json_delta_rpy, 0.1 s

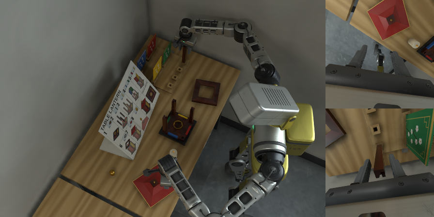R 425 -560 131, 0 0 -100, 93 -37 0, 45. L 450 220 238, 0 0 -100, 0 -100 0, 60. Base. Camera 404 699 1856, 5 -45 -89, -100 -10 -1

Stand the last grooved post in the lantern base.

{"right": {"position": {"x": 0.1, "y": 0.0, "z": -0.4}}}
